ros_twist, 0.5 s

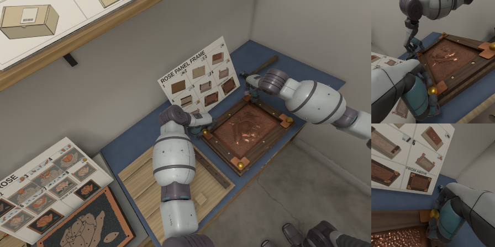R 751 -192 846, 4 -4 -100, 90 -43 5, 14, tips 24 34 133, 26 81 135, 9 54 79. L 714 135 847, -1 -3 -100, -3 100 -3, 14, tips 24 -34 133, 26 -82 135, 9 -55 79. Base. Camera 341 328 1607, 52 -16 -84, -52 -84 -16

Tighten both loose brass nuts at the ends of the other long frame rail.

right_twist: {linear: {x: 0.002, y: 0.001, z: 0.000}, angular: {x: 0.00, y: 0.00, z: 1.07}}
right_gripper: {position: 0.014}
right_thumb: {thumb_x: 0.000, thumb_y: 0.000, thumb_z: 0.000}
right_index: {index_x: 0.000, index_y: 0.002, index_z: 0.000}
right_middle: {middle_x: 0.000, middle_y: 0.001, middle_z: 0.014}
left_twist: {linear: {x: 0.001, y: 0.005, z: 0.001}, angular: {x: 0.00, y: 0.00, z: 1.07}}
left_gripper: {position: 0.014}
left_thumb: {thumb_x: 0.000, thumb_y: 0.000, thumb_z: 0.000}
left_index: {index_x: 0.000, index_y: 0.000, index_z: 0.000}
left_middle: {middle_x: 0.000, middle_y: 0.002, middle_z: 0.016}
cmd_vel: {linear: {x: 0.000, y: 0.000}, angular: {z: 0.000}}
